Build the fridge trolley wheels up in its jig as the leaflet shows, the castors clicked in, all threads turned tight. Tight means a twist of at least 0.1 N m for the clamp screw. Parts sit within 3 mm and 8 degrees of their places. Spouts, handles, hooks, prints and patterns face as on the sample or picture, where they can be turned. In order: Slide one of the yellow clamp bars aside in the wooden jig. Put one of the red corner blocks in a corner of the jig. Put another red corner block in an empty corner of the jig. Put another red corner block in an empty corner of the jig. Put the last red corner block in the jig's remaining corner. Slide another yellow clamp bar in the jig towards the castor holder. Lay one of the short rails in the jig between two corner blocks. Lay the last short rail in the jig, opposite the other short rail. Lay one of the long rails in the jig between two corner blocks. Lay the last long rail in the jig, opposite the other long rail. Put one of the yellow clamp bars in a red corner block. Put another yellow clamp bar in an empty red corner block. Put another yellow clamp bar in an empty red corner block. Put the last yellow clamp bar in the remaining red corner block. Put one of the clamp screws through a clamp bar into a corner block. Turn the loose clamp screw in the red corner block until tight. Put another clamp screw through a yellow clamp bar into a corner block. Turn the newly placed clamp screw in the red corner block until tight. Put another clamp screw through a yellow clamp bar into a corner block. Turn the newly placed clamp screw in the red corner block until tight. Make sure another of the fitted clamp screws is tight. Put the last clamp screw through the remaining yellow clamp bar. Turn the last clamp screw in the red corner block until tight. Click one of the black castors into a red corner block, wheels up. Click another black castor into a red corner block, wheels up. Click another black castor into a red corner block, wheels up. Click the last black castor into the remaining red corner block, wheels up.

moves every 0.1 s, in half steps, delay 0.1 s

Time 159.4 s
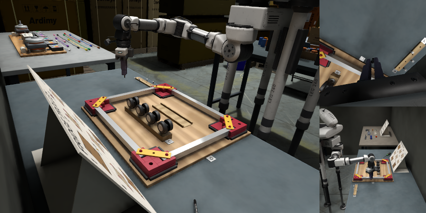C527 R458584494500600501504499600010e526535553

R457494382498450502500
R459494382498448500500
R459496382500448500500
R459498384500450502500
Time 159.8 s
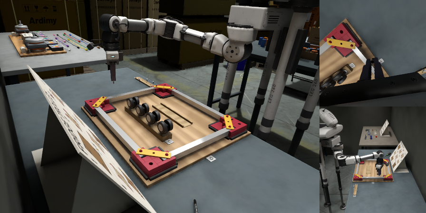C527 R450582468500600501467499594010e511535534

R463506391500454502500
R467512405498458500500
R476520434498470500500
R486522464500484502500
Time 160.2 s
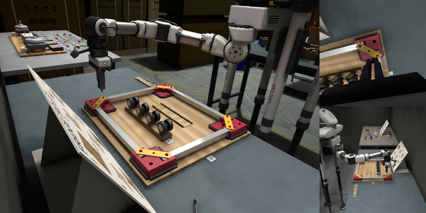C527 R443585448500600501440500580010e503536515

R493516487
R497510497
hold
hold
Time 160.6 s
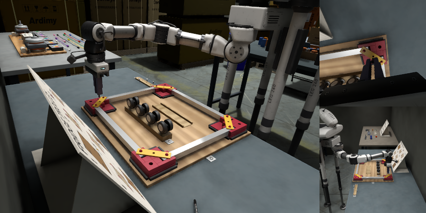C527 R442587446499600501438499579010e502537514

hold
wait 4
R500508502
R500514502
R500516502
